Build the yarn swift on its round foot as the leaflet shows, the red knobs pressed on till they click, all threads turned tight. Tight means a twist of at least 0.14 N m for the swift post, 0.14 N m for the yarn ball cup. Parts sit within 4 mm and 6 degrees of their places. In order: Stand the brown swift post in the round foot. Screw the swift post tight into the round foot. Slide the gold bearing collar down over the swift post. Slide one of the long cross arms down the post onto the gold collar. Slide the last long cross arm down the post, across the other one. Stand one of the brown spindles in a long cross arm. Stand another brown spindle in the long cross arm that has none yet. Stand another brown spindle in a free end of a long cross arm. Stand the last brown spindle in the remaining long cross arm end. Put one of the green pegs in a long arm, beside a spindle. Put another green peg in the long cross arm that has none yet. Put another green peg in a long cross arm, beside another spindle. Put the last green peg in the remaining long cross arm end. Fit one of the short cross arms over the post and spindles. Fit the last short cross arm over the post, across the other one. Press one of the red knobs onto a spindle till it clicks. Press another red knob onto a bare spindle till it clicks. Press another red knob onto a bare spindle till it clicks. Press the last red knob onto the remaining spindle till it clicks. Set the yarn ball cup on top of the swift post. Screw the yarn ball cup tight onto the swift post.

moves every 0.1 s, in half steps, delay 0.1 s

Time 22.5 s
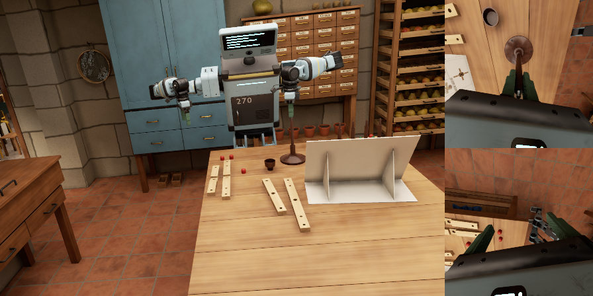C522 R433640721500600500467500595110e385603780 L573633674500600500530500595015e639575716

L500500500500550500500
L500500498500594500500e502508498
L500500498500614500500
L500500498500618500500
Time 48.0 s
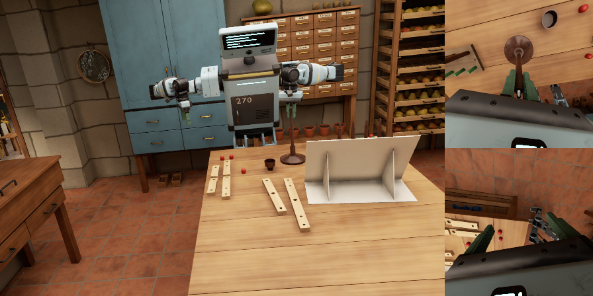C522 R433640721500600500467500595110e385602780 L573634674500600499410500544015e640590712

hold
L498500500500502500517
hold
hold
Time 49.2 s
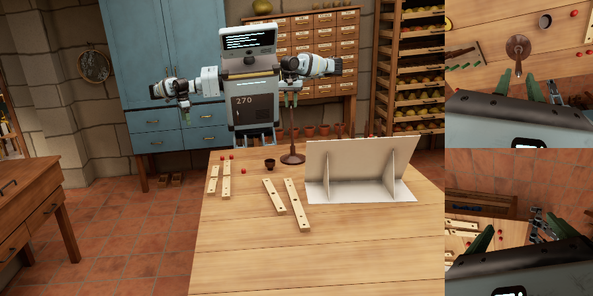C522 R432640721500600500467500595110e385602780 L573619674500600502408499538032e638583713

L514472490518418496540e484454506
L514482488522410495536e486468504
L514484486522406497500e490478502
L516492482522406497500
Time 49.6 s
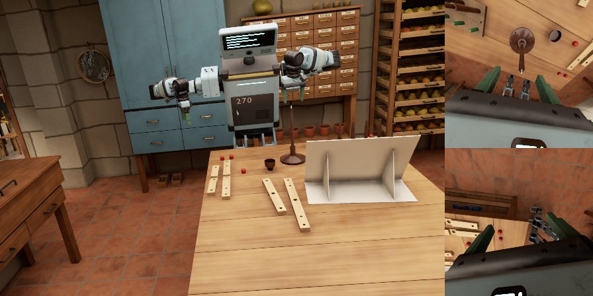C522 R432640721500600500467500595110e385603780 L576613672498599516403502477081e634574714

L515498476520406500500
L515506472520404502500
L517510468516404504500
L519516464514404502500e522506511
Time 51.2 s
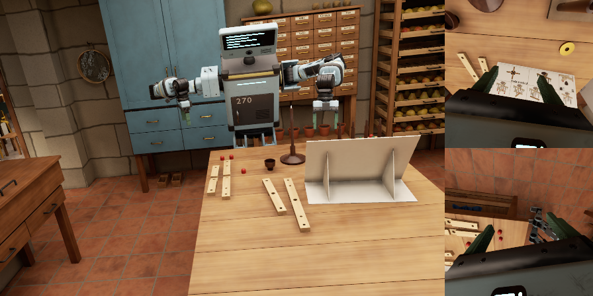C522 R433640721500600500467500595110e385602780 L606642633497597477599500487082e641578716

Re502500500 L571564464487428468500e465524471
L573564472483432466500e467544467
L574564480479434467500e471554471
L574564488475434467500e471558475
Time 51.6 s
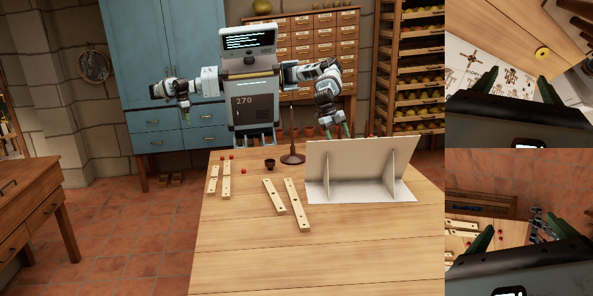C522 R432640721500600500467500595110e385602780 L622656626532591474590480540082e634584710

L572562496471436467500e471562477
L568564506467436467500e470564481
L566564514459436469500e476574487
L561564523455438471500e476576491
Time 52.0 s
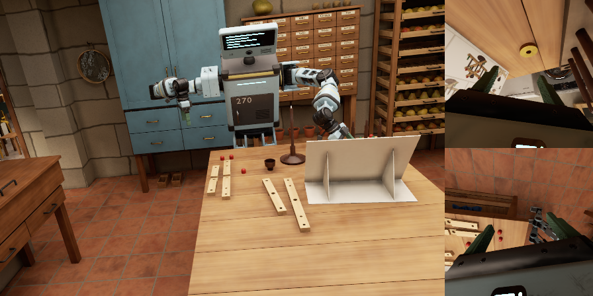C522 R432640721500600500467500595110e385602780 L637670626563574478554478581082e628597705

L551558525459446477500
L537546521466456483500
L520524514478476491500
hold
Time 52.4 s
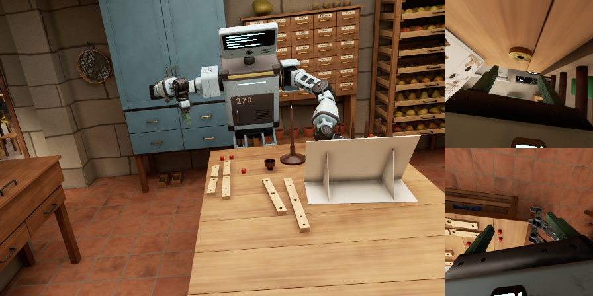C522 R432640721500600500467500595110e385602780 L647681630580558486519499598082e623611704

hold
hold
L508522494
L516542488
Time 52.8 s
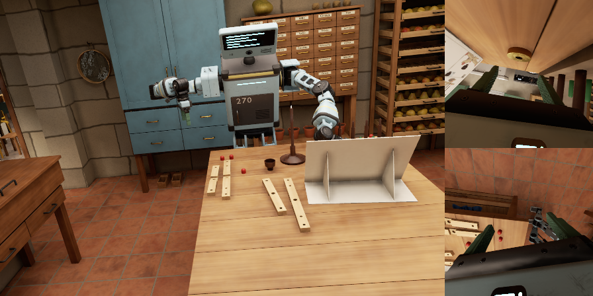C522 R433640721500600500467500595110e385602780 L648681631580558485518500598082e623612704

L522550489
L522544491500500500460
L514528498500500500460
L504508500500500500460
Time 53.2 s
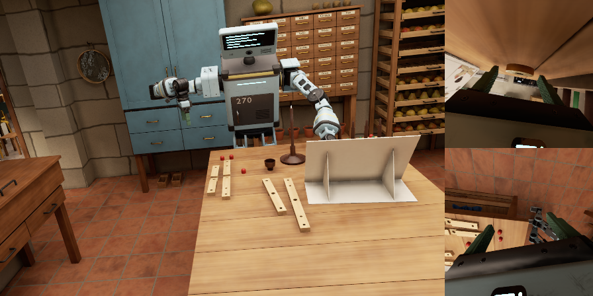C522 R433640721500600500467500595110e385602780 L652692629580558486517500598075e616622704

L500498500498500500460
L500500500498500500460
L500500498500500500490
L500496498500500500490
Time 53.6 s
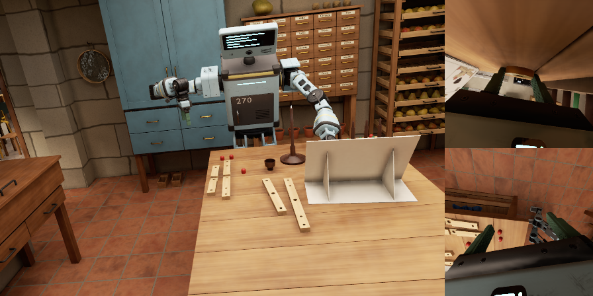C522 R433640721500600500467500595110e385602780 L652692629580558486517500598055e616623704

L498478498500502502490
L494456498504506504500
L480440496516520518500
L462434495527534531500
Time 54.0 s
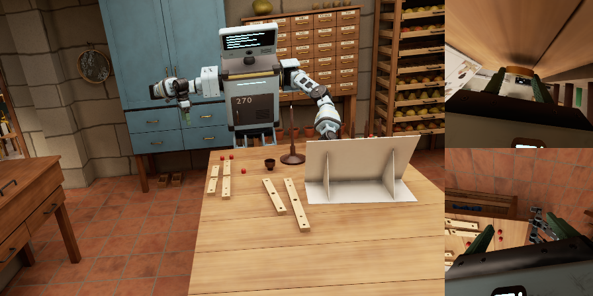C522 R433640721500600500467500595110e385602780 L651686628578561484522498598055e620618704

L454428495531544539500
L450430497533548541500
L446432503529552541500
L442434509523556541500
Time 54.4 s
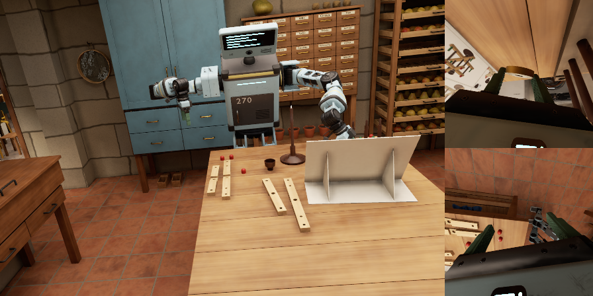C522 R433640721500600500467500595110e385602780 L641671627551583480554487583055e634602708

L442434517515558540500
L441436525509560538500
L437438534503562538500e557474549
L437440540497562536500
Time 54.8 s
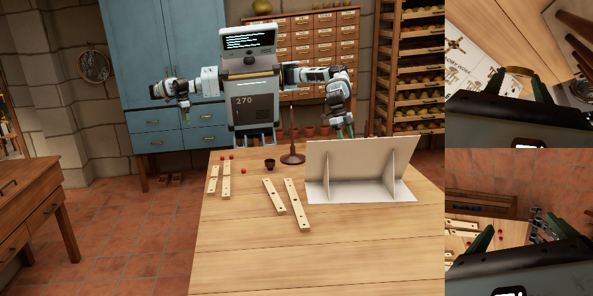C522 R433640721500600500467500595110e385602780 L628657632515595474586500550055e646594717

L437440546489562534500
L437442552483562532500
L437442558479564531500
L437442562473566527500
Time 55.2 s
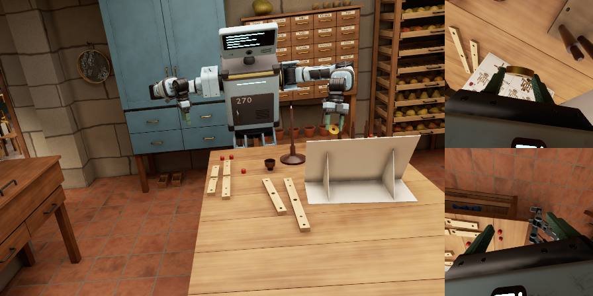C522 R433640721500600500467500595110e385602780 L615644643478592467597525506055e659592729

L438442566467568523500
L438440572463568521500
L440438576458568517500
L442436575454566513500
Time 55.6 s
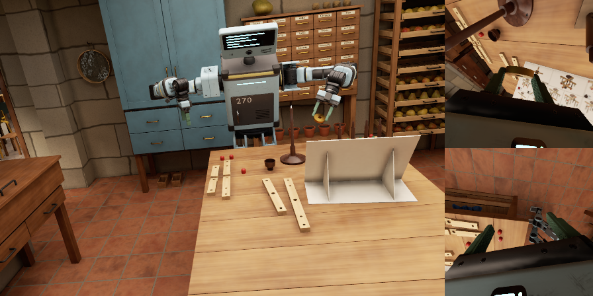C522 R433640721500600500467500595110e385602780 L602632658447577465581533452055e668596743

L444436577450566507500
L448438577448562505500
L456446567456552503500
L465458551466540503500
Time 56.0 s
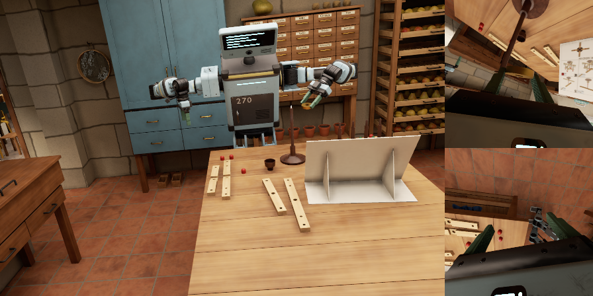C522 R433640721500600500467500595110e385602780 L590619674428562469547511412055e673598753

L481478528480524502500
hold
L500498500
hold
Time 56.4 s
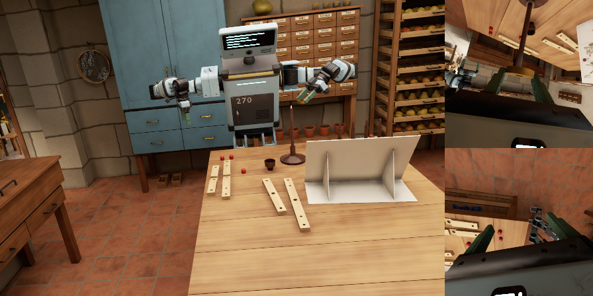C522 R433640721500600500467500595110e385602780 L587615679423558472534500406055e674598756

L496498498
L480498492e494490482
L460500485
L445500479
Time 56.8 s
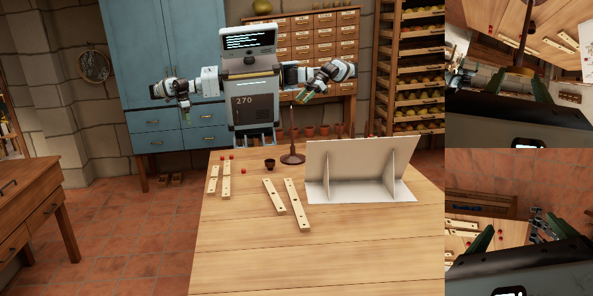C522 R433640721500600500467500595110e385602780 L584615678423558472534500406055e673597754

L443502479
L454508483
L466516487
L482526494
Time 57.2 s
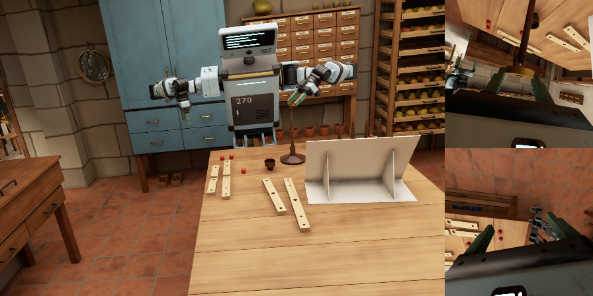C522 R432640721500600500467500595110e385602780 L573616674423558472534500406055e669596745

L494540498
L500570500
L502600500
L500612498e500530500
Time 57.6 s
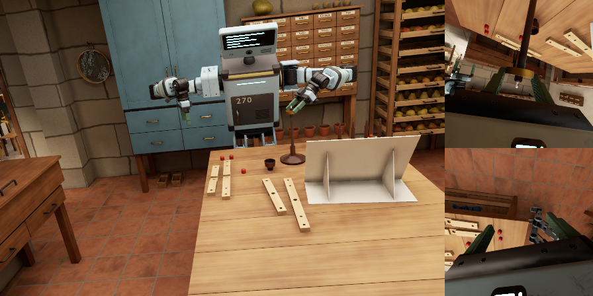C522 R433640722500600500467500595110e385602780 L571628674423557472534500406055e669599743

L500612498e498528498
L500612498e496530494
L500610496498498500500e492534490
L500606496
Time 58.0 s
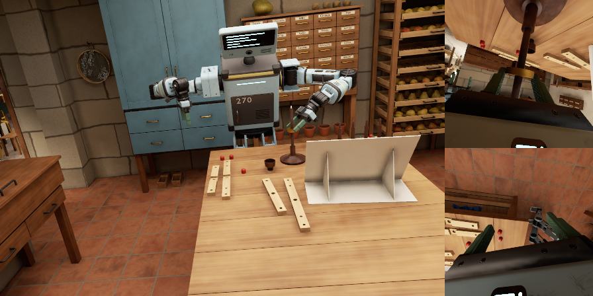C522 R433640722500600500467500595110e385602780 L571653674423557472534500406055e668606743

L502590496
L500568496
L500540496
L500514496
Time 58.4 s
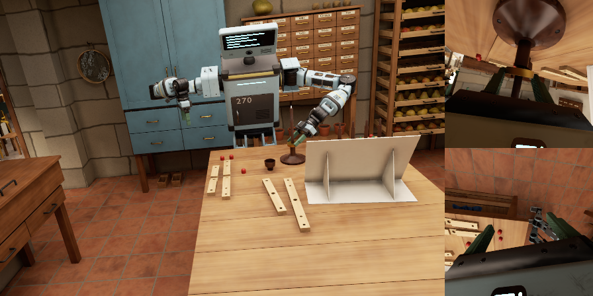C522 R433640721500600500467500595110e385602780 L571671674423557472534500406055e666614741

L500504498
hold
hold
L500500498
hold
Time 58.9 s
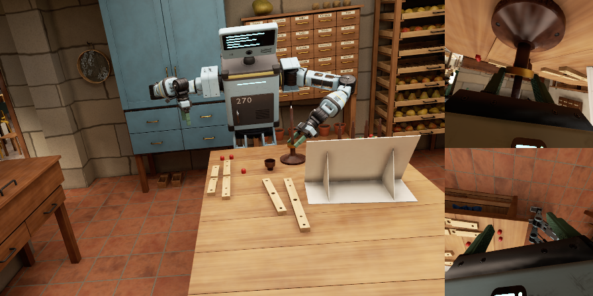C522 R433640722500600500467500595110e385602780 L571671674422556472534500406055e666615741

hold
L500500496502500498523
hold
hold
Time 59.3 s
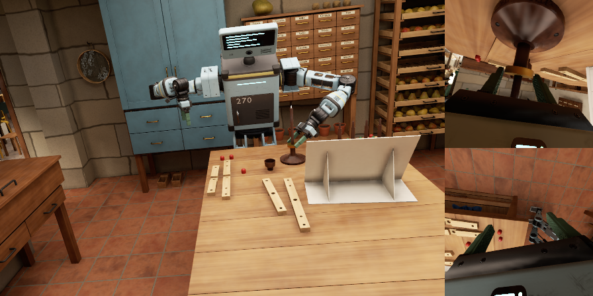C522 R432640721500600500467500595110e385602780 L571672674423557472534500406069e666615741

hold
L504496504
L524490509
L546480517
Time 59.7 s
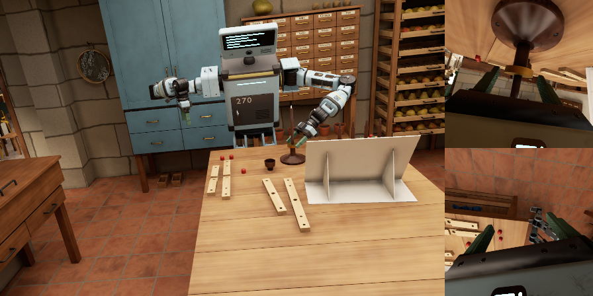C522 R432640721500600500467500595110e385602780 L572671674423557472534500406078e666615741

L561468523
L565454524
L561434523
L548416517
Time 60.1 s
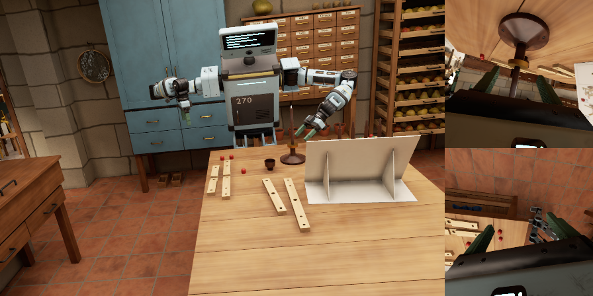C522 R433640721500600500467500595110e385603780 L585663679423558472535500406078e672611752

L526394507
L506378498500502500500
L496372496
L492370498
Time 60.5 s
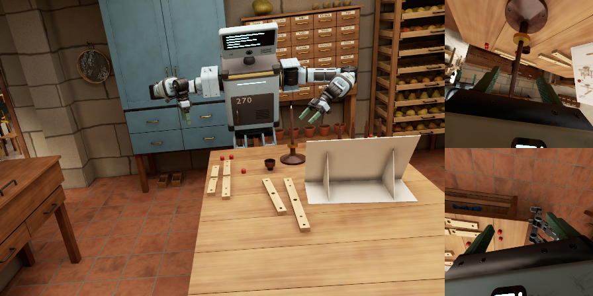C522 R433640721500600500467500595110e385602780 L590639680423558472534500406078e675605760

L492372500e498472488
L494378502e496470484
L498400502500500502500
L498432502
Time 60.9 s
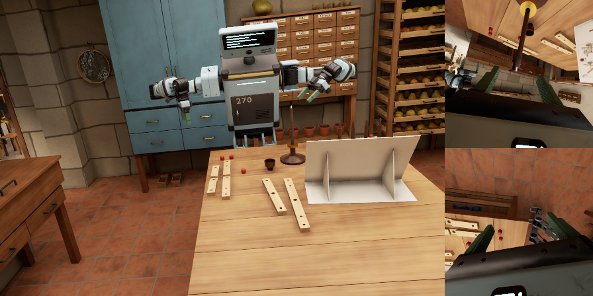C522 R432640721500600500467500595110e385602780 L589612680423558472534500406078e674599757

L500462500
hold
hold
hold
hold
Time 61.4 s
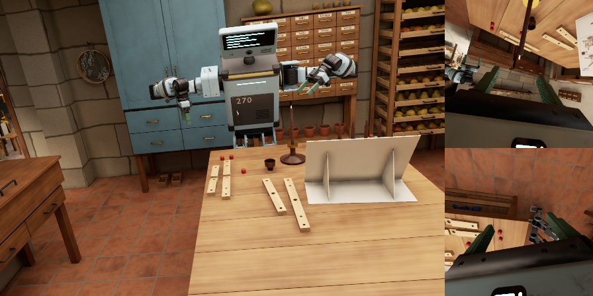C522 R433640721500600500467500595110e385602780 L589605680423557472534500406078e674597756

B499497502
B499492504
B498487506
B498483508
B497479510
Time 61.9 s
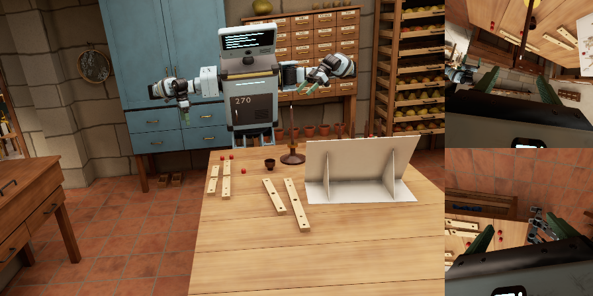C522 R431639721500600500466500594110e382602779 L587605681423557471535500406078e671597758

B497476512
B496473514
B496470515
B495467516
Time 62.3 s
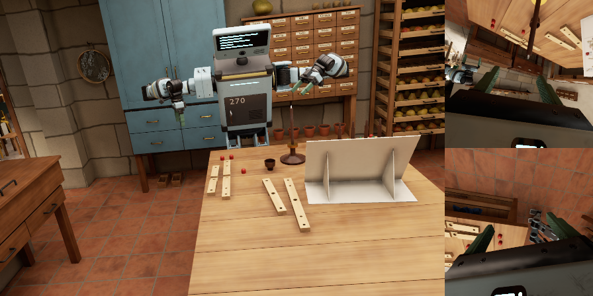C522 R423640719500600500463500593110e373602775 L581605685424557469538500408078e662597764

B495466516
B495464517
B495463518
B495462519
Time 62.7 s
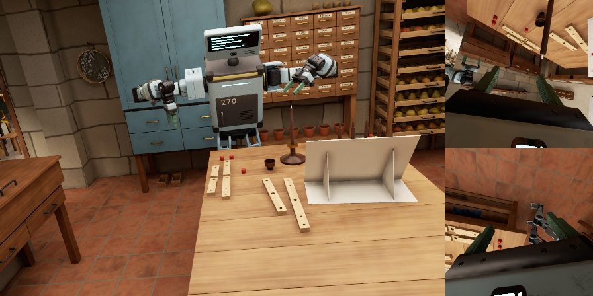C522 R412640716500600500459500591110e359602770 L572605690426557465543500410078e649597773

B495462519
B495463518
B495464518
B495465517
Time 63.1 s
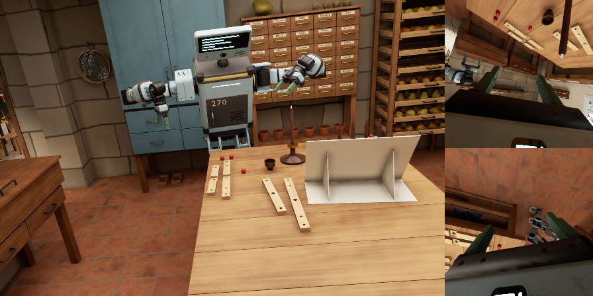C522 R400640712500600500453500588110e345602762 L561605695428557461548500412078e634597782

L500500500 B496467516
B496469515
B496472514
B496475512
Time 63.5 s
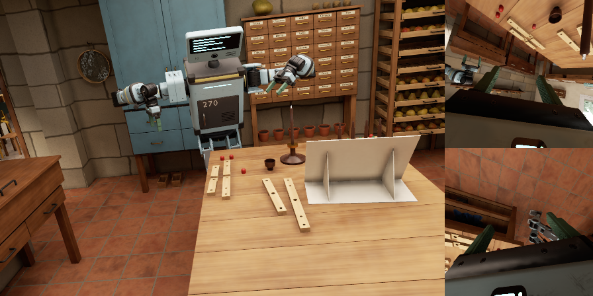C522 R390640707500600500449500586110e332602755 L551605698430557457552500415078e620597790

B497478511
B498482509
B498486507
B498490504
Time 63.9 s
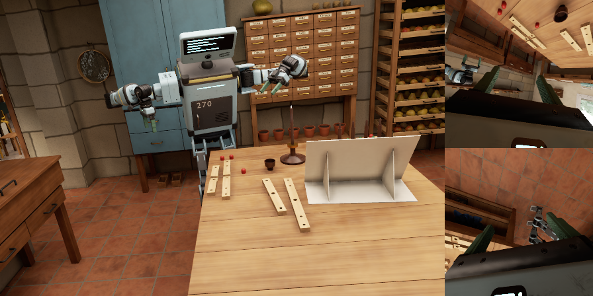C522 R383640704500600500446500584110e324602750 L545605701432557455555500417078e610597794

B499495503
B500498501
B500497502
B500492504
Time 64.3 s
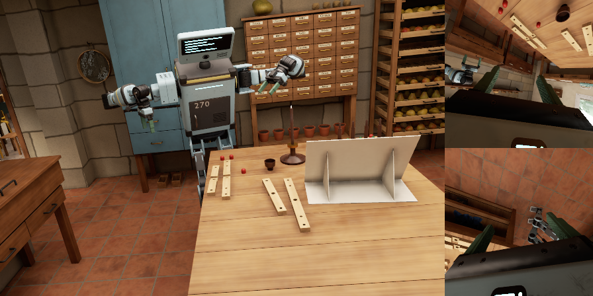C522 R381640703500600500445500584110e321602749 L543605701432557454556500417078e607597795

B501487506
B501482508
B501478510
B501475513
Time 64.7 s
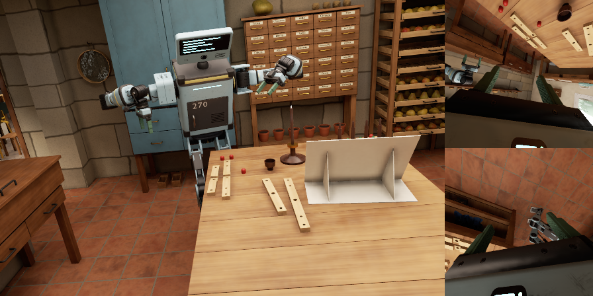C522 R378640701500600500444500583110e317602745 L540605701433557453557500418078e602597796

B502472514
B502469515
B502467516
B502465518
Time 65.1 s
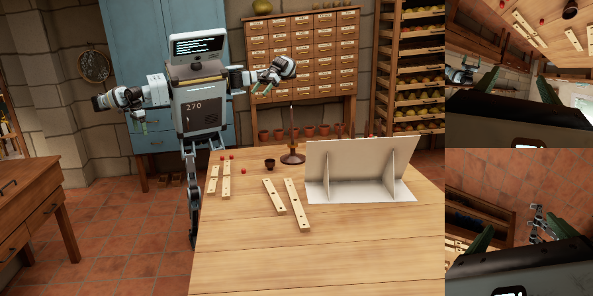C522 R371640694500600500441500580110e308602736 L533605701435557450561500420078e591597799

B502464518
B502463518
B502463518
B502463519
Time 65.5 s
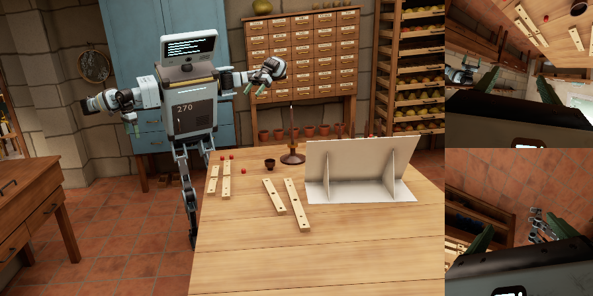C522 R362640685500600500436500577110e297602723 L523605701438557447565500424078e576597802

B502464518
B502466517
B502469515
B501471514
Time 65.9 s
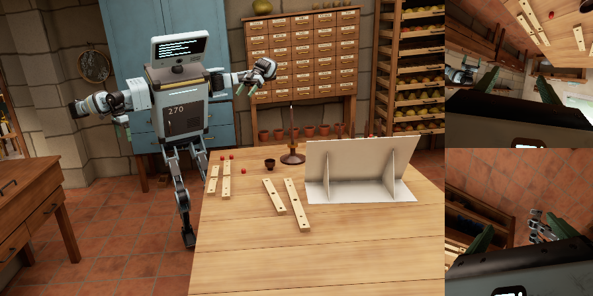C522 R353640675500600500432500573110e286602710 L513605700441557444569500428078e560597803

B501474513
B501478511
B501482509
B501486507
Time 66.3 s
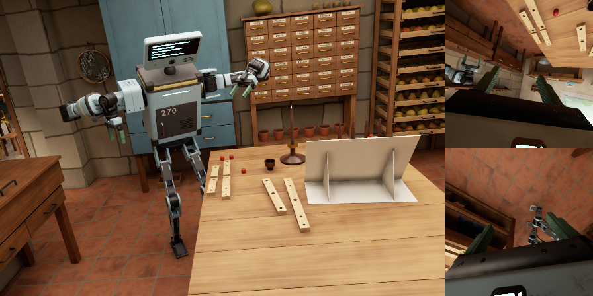C522 R347640668500600500429500571110e279602700 L505605699443557441572500430078e549597804

B501491505
B500496502
hold
hold
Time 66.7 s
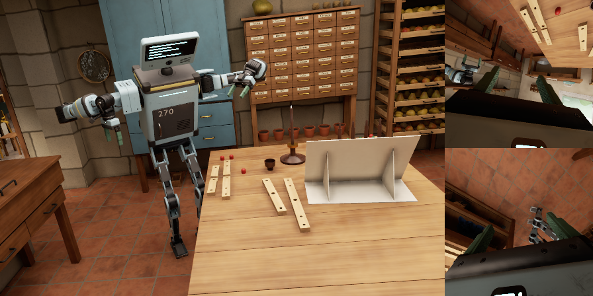C522 R345640664500600500428500570110e276602696 L503605698444557440573500431078e545597804

hold
hold
L497504496500500500482
L493522486503494499500
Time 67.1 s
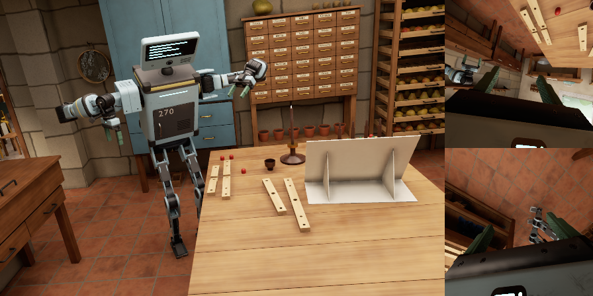C522 R345640665500600500428500570110e276602696 L503605698444557440573500431078e545597804

L490546471506488496471
L483572452512482494500
L478590439513478495500
L474596434512476494500
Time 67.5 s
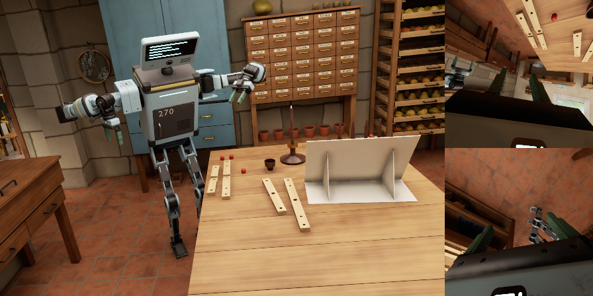C522 R345640665500600500428500570110e276602696 L501614692450561439578502438047e546598799

L474596434512476493500
L474598434512476493500e495508418
L474598433511476492500
L474598434510476494500
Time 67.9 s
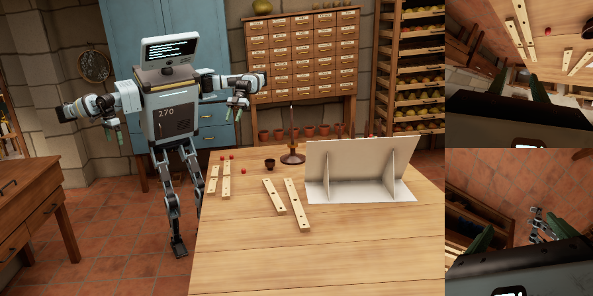C522 R345640665500600500428500570110e276602696 L495636678463569438588503452047e545601784

L475600437509474495500
L476600438507470494500
L475600437505468494500e466544413
L475600437504468495500
